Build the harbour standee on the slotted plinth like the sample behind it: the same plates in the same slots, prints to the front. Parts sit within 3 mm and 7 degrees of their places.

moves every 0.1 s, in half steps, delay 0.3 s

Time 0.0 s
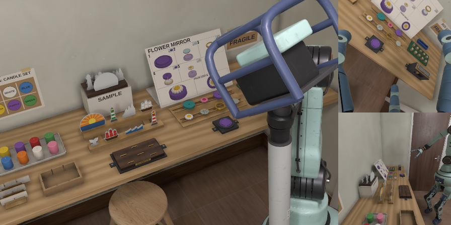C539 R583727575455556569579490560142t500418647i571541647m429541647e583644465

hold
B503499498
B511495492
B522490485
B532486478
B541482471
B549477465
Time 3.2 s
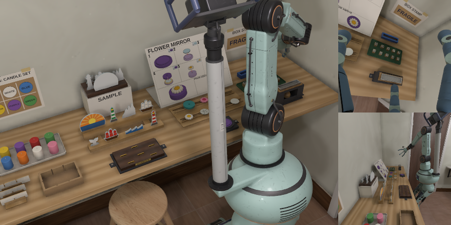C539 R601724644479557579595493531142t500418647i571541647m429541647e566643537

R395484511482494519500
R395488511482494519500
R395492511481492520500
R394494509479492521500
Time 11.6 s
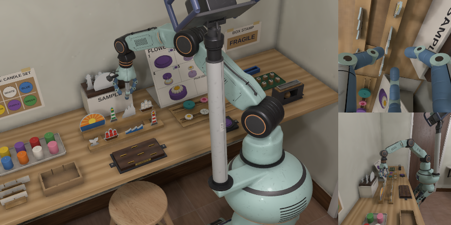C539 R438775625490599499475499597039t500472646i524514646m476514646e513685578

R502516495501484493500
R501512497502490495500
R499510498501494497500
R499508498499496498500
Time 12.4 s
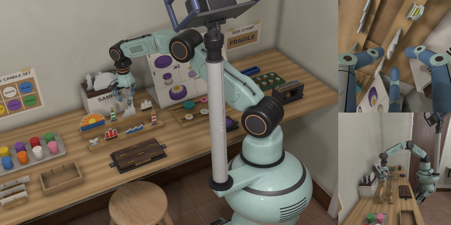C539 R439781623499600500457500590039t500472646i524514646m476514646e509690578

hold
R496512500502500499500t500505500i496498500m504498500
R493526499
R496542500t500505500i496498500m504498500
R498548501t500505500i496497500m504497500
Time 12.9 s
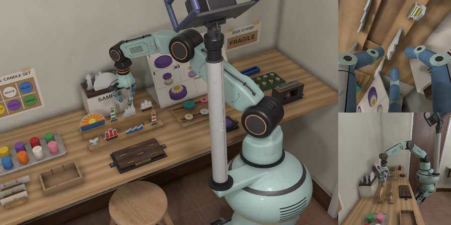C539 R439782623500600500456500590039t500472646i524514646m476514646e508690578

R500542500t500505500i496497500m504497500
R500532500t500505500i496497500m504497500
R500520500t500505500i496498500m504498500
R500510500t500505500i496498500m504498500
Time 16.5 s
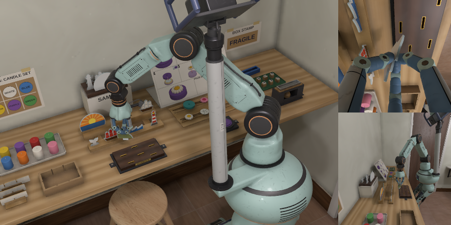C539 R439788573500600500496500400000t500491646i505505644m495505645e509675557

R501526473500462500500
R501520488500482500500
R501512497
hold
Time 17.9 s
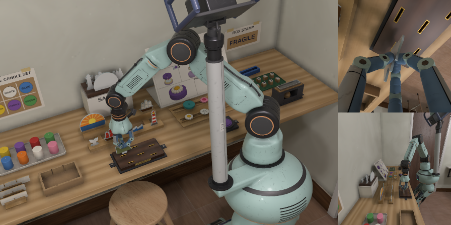C539 R438795561497600500546502411000t500491646i505505644m495505645e506676552

R497514497
R498514501
R500512500
R502508499
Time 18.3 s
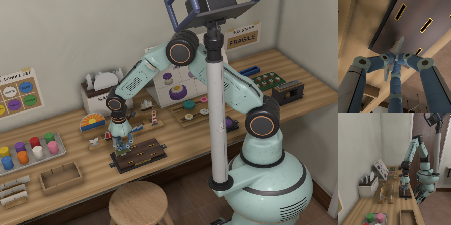C539 R437798560496600501547502412000t500491646i505505644m495505645e505677552

hold
hold
hold
Rt500515491i483489487m518488486
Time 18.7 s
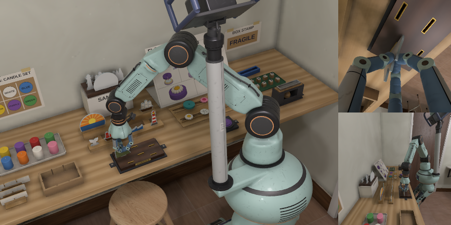C539 R437800560496600501547502412000t500491646i505505644m495505645e504679552

R500498500t500500501i499500500m501500500
Rt500498500i502501500m498501500
Rt500496500i503502500m497502500
R501498497t500490499i509504500m490505500
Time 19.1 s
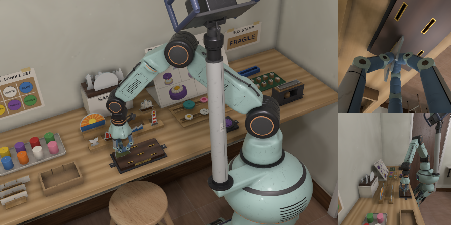C539 R437800560496600501547503412000t500491646i506505645m495505646e504679552

R501494497t500481499i515507501m484508500
R500480500t500486500
R500462500t500493500i510504501m490504500
R495438503498500501500m495501501
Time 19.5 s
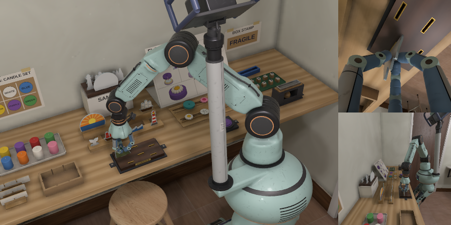C539 R437800560496600501547503412015t500483646i512509645m489509646e504678552

R486426508
R460440523497502503500
R433466537496502506500
R418494546494502507500
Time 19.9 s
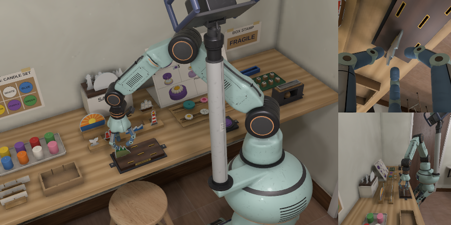C539 R436787561495600500547502412039t500472646i524514646m476514647e508673551

R416512547494502507500
R417526545494502507500
R421534543494502507500
R432544538497502508500
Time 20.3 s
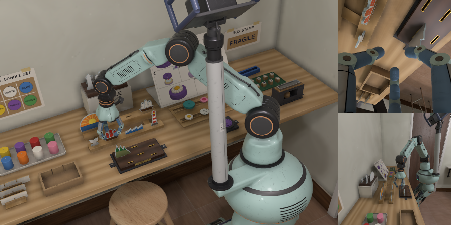C539 R422784568492600497546501411040t500472646i524514646m476514647e504679554

R446546531499502507500
R467538519498502505500
R485524507
R496510502
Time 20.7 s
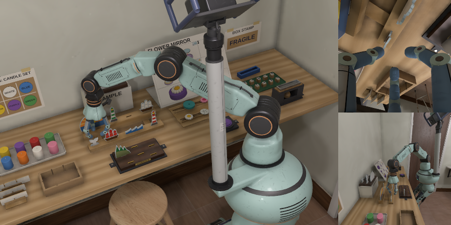C539 R407791577488599494545500411040t500472646i524514646m476514647e494697559

R500504500
R500502500
hold
R500502500t500504500i496498500m505497499
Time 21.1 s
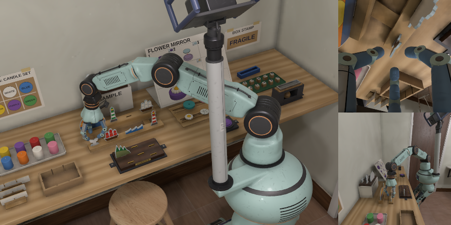C539 R404796579486599493544500410040t500472646i524514646m476514647e491705560

R501508497m505497499
R500516496t500504500i496498500m505498500
R501526497t500504500i496498500m504498500
R500530500t500504500i496498500m504498500
R500526500t500504500i496498500m504498500
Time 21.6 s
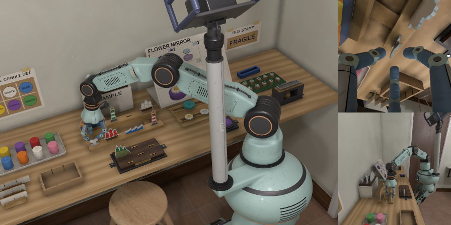C539 R404797578486599493544500410032t500475646i521512646m480512646e491705560

R500520500t500504500i496498500m504498500
R500514500t500504500i496497500m504498500
Rt500504500i496497500m504497500
R500502500t500504500i496497500m504497500
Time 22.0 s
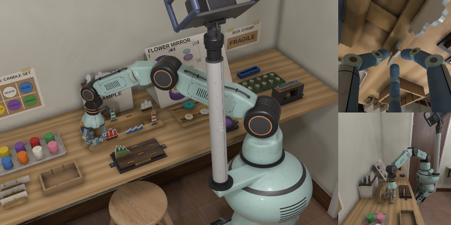C539 R404803578486599493544500410021t500481646i516510646m484509646e490708560

Rt500504500i496498500m504497500
Rt500504500i496498500m504498500
Rt500504500i496498500m505498500
Rt500504500i496497500m505497500
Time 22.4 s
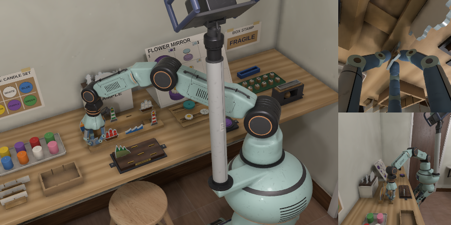C539 R404804578486599493544500410012t500485646i512507647m488506647e490709560

R500496500t500499500i495497500m501499500
R502480499500504500500i495497499
R506462499499514498500t500508497i492495495m509494495
R523452494497536495500t500521489i480488484m523486483
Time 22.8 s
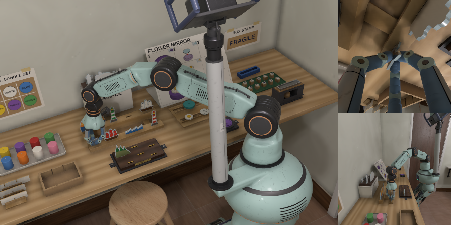C539 R404804578486599493544500410005t500488647i509505647m492505648e490709560

R541452488496556491500t500530481i470482471m534481469
R551460486495566489500t500531478i467480466m535479465
R555472486495568489500t500529479
R553482487497568488500
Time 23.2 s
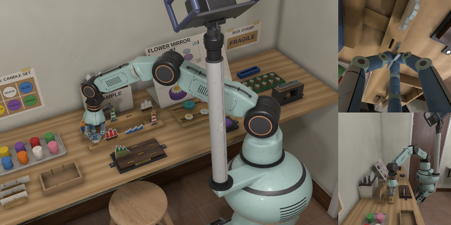C539 R407796577487599494527498404000t500489646i505504646m494504646e492702560

R551486486498568490500
R549490486498568490500
R550492488498568490500
R548492489500568491500
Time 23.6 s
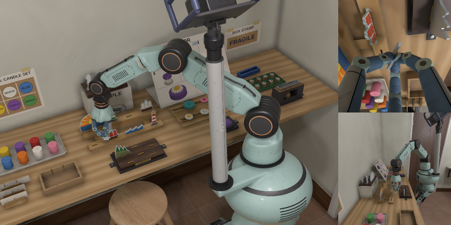C539 R419790574492600497476495403000t500490646i505504646m495504646e498689558

R547494487501568493500
R544496486501568493500
R545496488503570492500
R545498488503568492500
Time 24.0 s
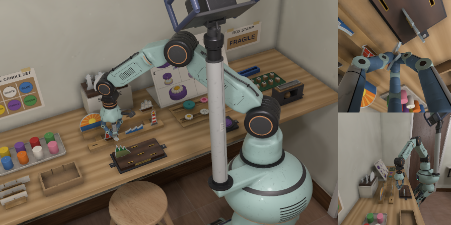C539 R429789572496600499431497427000t500490646i505504646m495504646e503681556

R545500488503568492500
R545500488504568494500
R547500487505570496500
R547502487506570495500
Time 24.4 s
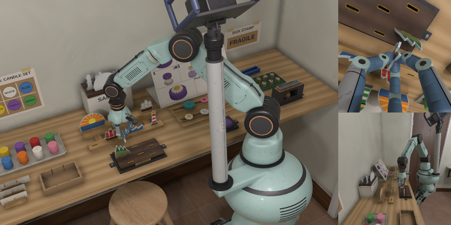C539 R439788569501600501404501471000t500490646i505504646m495504646e508675555

R549504486506568495500
R549506486506568495500
R551510486509568496500
R552514485509568496500
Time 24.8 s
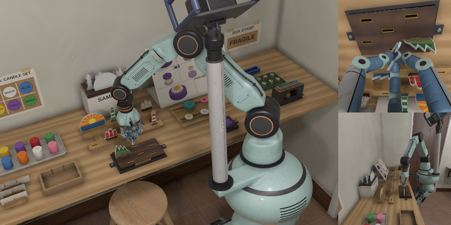C539 R450788566506600504403505522000t500490646i505504646m495504646e512671553

R554518484510568498500
R551528486510566498500
R543538489510558498500
R526534495505538497500
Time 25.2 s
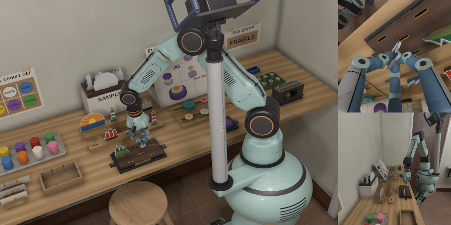C539 R461791563510599505426504567000t500490646i505504646m495504646e515667552

R510524498504518498500
R502514499502508499500
hold
hold
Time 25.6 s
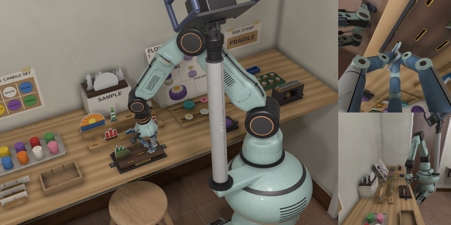C539 R469798561514599507455500589000t500490646i505504646m495504646e514668551

hold
R502502504
R501504506
R503508507
R505512506
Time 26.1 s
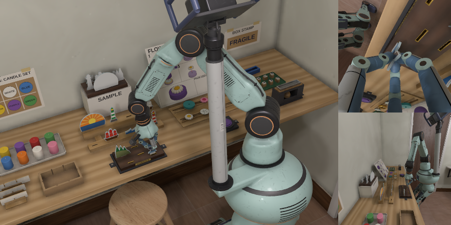C539 R469799561514599507456500590000t500490646i505504646m495504646e513668552

R504514505
R502514504
R501514502
R500514500501502502500
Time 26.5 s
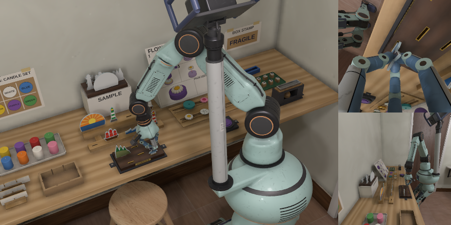C539 R469802563514599507456500590000t500490646i505504646m495504646e512670553

hold
R500502500500500500500
hold
hold
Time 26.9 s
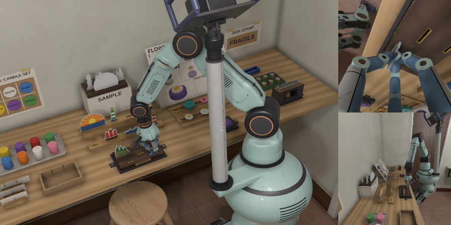C539 R470804563514599507457499590000t500490646i505504646m495504646e511671553

Rt500515491i481489486m520488485
R500498500t500501500i499500500m501500500
Rt500498500i502501500m498501500
R498498501t500496500i503502500m497502500
Rt500490499i510505499m490505499
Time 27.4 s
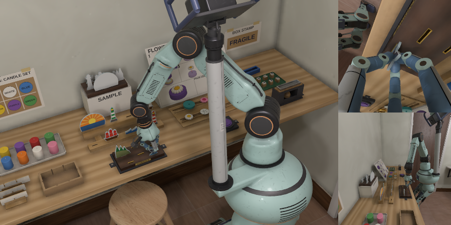C539 R470804563514599507457499590000t500490646i505504646m495504646e511671553

R499494503t500480499i516508500m484508500
R501480502t500487500m485507500
R499464503i510505501
R490448518499500503500
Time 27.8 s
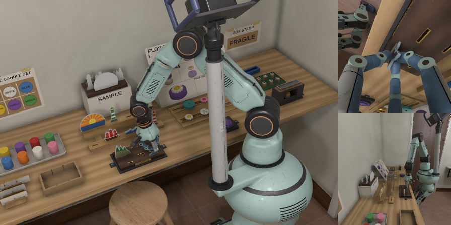C539 R469804563514599507457499590009t500484646i509507646m491507646e511671553

R477440537498500505500t500501500
R466454560496500506500
R456476577496498506500
R453496585494498507500
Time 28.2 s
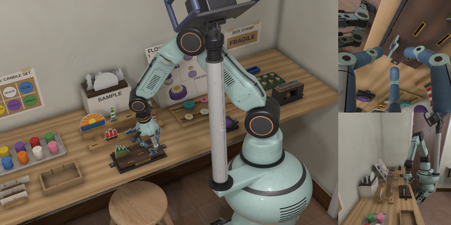C539 R468796565513599507457499590039t500471646i523514647m477513646e516667553

R451508584495500509500
R452516582496500511500
R453524581498498510500
R460532571497498508500
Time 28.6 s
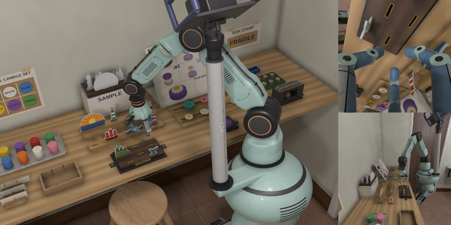C539 R460790580508600504456500590039t500472646i524514647m476514646e517669559

R469538556498500505500
R482532533500500504500
R492520512
R497510503
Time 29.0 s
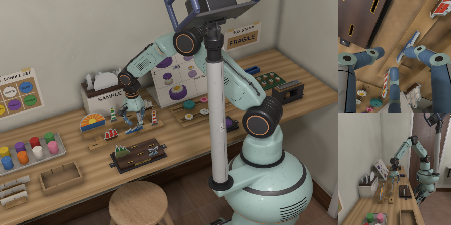C539 R450795597502600500455501589040t500472646i524514647m476514646e511679568

R500504500
hold
hold
R499506503500502500500t500504500i496497500m504498500
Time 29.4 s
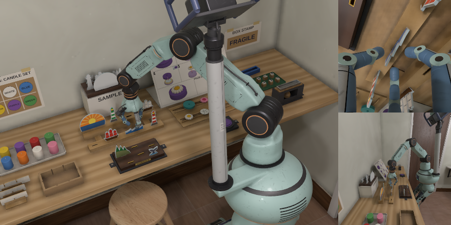C539 R447800602500600500455500589040t500472646i524514647m476514646e509684571

R497512503
R499520503t500504500i496497500m504498500
R501524502t500504500i495497500m504498500
R500522500t500504500i495498500m504498500
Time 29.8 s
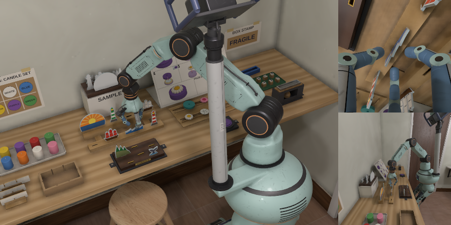C539 R447801602500600500456500590036t500474646i522513647m477513646e509684572

R500516500t500504500i495498500m504498500
R500510500t500504501i495497500m504498500
Rt500504501i495497500m504498500
R500502500t500504500i495497500m504497500
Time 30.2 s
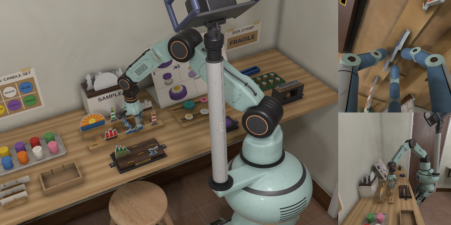C539 R447805602500600500456500590026t500478646i518510647m482511647e507687573

Rt500506500i495497500m504497500
Rt500506500i495497500m504497500
Rt500505500i495497500m504498500
Rt500504500i495497500m505498500
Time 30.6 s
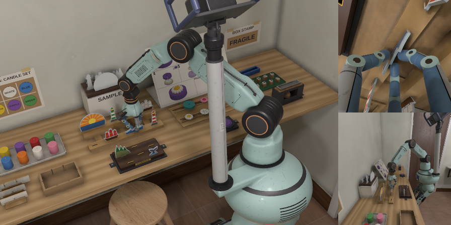C539 R447806602500600500456500590014t500484647i511507647m487508647e507687573

R500498500t500500499i499499499m505497500
R499482498m505497500
R499462494t500503499i497497498m502498499
R501444473t500516493i483489489m514491490
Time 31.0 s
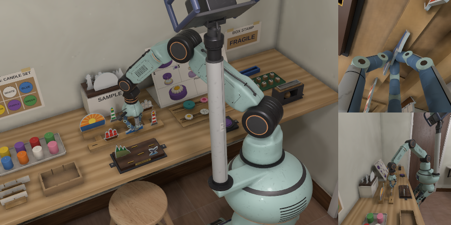C539 R447806602500600500456500590006t500488648i508505648m490506647e507687573

R501438449t500526485i470482476m526484477
R498444428t500532477i464478464m534480465
R498456415
R499470408t500530478
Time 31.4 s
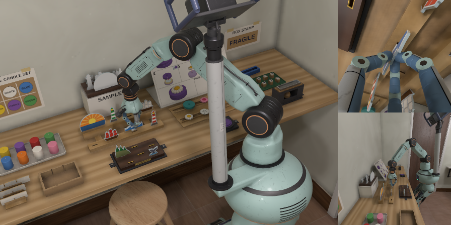C539 R447799600500600500456500590002t500489647i506504647m493504647e509682570

R500480403
R500492403500500500500
R498502404
R499518406
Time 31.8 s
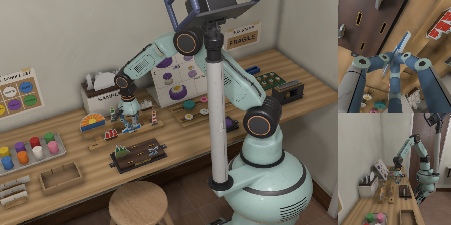C539 R447789582500600500456500590000t500491646i504504646m495504646e513673561

R498532413
R498548433
R500558456500500500500
R500546480
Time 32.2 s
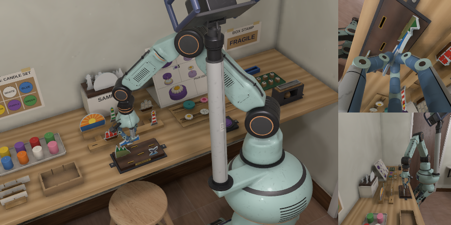C539 R446790561500600501456499590000t500491646i504504646m495504646e512670552

R500526496
R500510500
hold
R500500500
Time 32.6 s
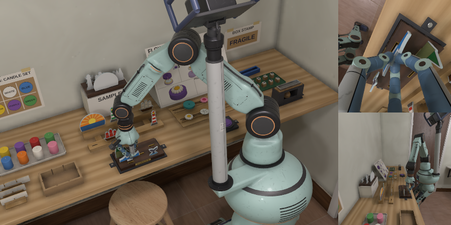C539 R446800550500600501456499590000t500491646i504504646m495504646e506674548

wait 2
R501502502
R501504502
R502508504
R504512505
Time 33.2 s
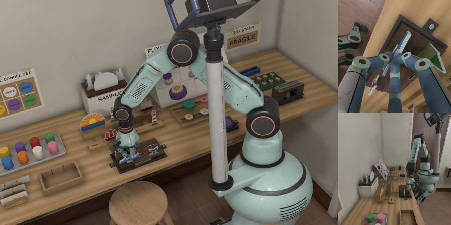C539 R446802550500600501456499590000t500491646i504504646m495504646e506675548

R504514505
R502514504
R501514502
R500514500
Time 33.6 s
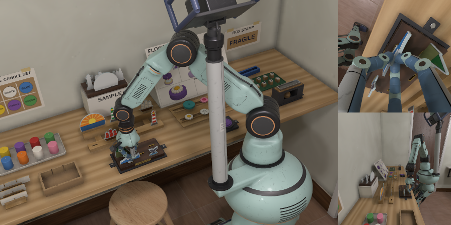C539 R447803551500600501456499590000t500491646i504504646m495504646e505676548

R500508500
hold
hold
Rt500516491i480488485m519488486
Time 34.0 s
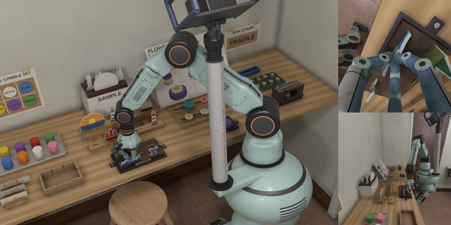C539 R447806551500600501456499590000t500491646i504504646m495504646e504677549

Rt500500501i499500500m501500500
R499500503t500498500i502501500m498501500
Rt500496500i503502500m497502500
Rt500490499i510505500m491504500
R500494500t500480499i517508500m485508500
R500476500t500486500m486507500
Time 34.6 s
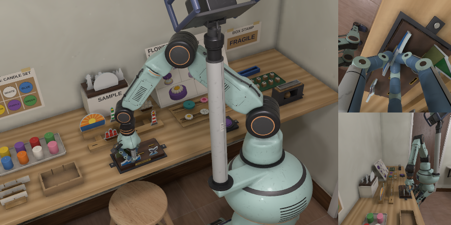C539 R447806552500600501456499590003t500488647i506505647m493506647e504677549

R501456506499500503500t500494500i510505500
R505440531496500511500
R512434560491500519500i502501500m498501500
R517442585487500524500
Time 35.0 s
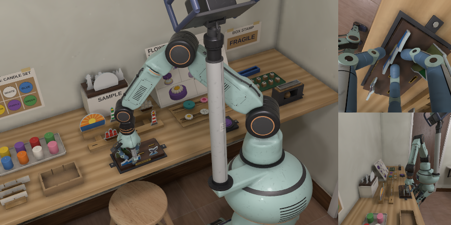C539 R447804552500600501456499590033t500472646i519512647m481512646e505676549

R517456595486500526500
R517466600486500531500
R519470599484500532500
R518476597484500532500
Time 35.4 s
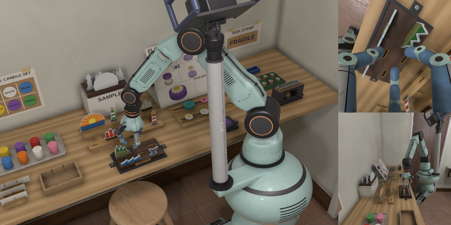C539 R449790566485599493456499590039t500472646i524514647m476514646e520665558

R516480596485498533500
R514482597485498533500
R515484599483500534500
R515488601483500534500
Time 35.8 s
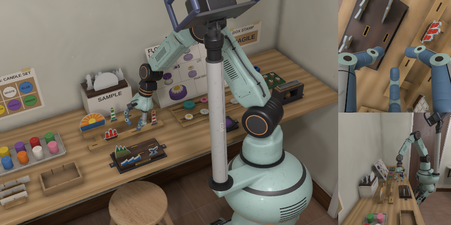C539 R452784585465592483456500590040t500472646i524514647m476514646e528664566

R515490605485500533500
R514494608486500531500
R514500603487500528500
R512508589489500523500
